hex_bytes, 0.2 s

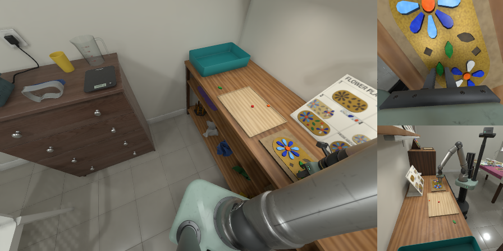R 531 610 139, 0 100 0, 100 0 -3, 22. Base. Camera 639, 0 82 57, 100 0 0

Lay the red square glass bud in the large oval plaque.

7FE8007E1800800800B6F800800800
